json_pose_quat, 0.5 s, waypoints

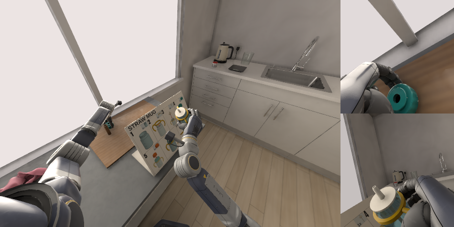R 531 18 263, 83 43 -35, 56 -62 55, 53, tips 14 13 124, 20 82 125, 4 82 125, -12 80 121, -27 78 109. L 618 557 29, 0 0 -100, -35 -94 0, 54, tips 15 -10 125, 24 -79 126, 6 -79 126, -10 -40 66, -22 -39 60. Base. Head 10 40. Camera 117 16 628, 75 13 -65, 17 -99 0
{"right": {"position": [0.531, 0.018, 0.263], "rotation": [0.043, 0.699, 0.433, 0.567], "gripper": 0.053, "thumb": [0.014, 0.013, 0.124], "index": [0.020, 0.082, 0.125], "middle": [0.004, 0.082, 0.125], "ring": [-0.012, 0.080, 0.121], "little": [-0.027, 0.078, 0.109]}, "left": {"position": [0.618, 0.557, 0.029], "rotation": [0.000, 0.984, -0.179, -0.001], "gripper": 0.054, "thumb": [0.015, -0.010, 0.125], "index": [0.024, -0.079, 0.126], "middle": [0.006, -0.079, 0.126], "ring": [-0.010, -0.040, 0.066], "little": [-0.022, -0.039, 0.060]}, "base": [0.000, 0.000, 0.000], "head": [0.167, 0.701]}

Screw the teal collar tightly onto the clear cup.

{"right": {"position": [0.531, 0.019, 0.263], "gripper": 0.038, "thumb": [0.015, 0.038, 0.120], "index": [0.020, 0.069, 0.124], "middle": [0.005, 0.074, 0.123], "ring": [-0.012, 0.078, 0.121]}, "left": {"position": [0.618, 0.557, 0.045], "rotation": [0.001, 0.984, -0.178, -0.002], "gripper": 0.038, "thumb": [0.016, -0.031, 0.122], "index": [0.023, -0.070, 0.124], "middle": [0.006, -0.069, 0.123], "ring": [-0.010, -0.040, 0.061], "little": [-0.020, -0.039, 0.055]}, "head": [0.164, 0.701]}
